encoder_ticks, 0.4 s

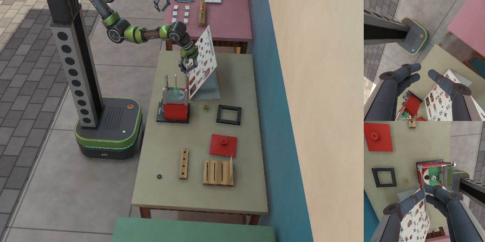R joints 20 28 83 11 -79 161, 642 -406 354, -10 0 -99, -99 -1 10, 0, tips 0 -7 144, 12 7 146, -12 7 146. L joints 0 -4 124 -10 -97 -152, 428 213 338, -20 -17 -97, 84 47 -26, 14, tips 0 16 145, 12 -15 146, -12 -15 146. Torso joints 827. Base. Camera 741 -1851 1538, -6 67 -74, 100 9 0
2274,2369,2992,2179,1153,3877,0,0,-7,144,12,7,146,-12,7,146,2043,2007,3458,1932,946,318,14,0,16,145,12,-15,146,-12,-15,146,827,0,0,2048

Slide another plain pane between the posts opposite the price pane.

2274,2362,2980,2179,1171,3873,0,0,18,129,12,-19,130,-12,-19,130,2043,2007,3458,1932,946,318,14,0,17,145,12,-16,146,-12,-15,146,827,0,0,2048
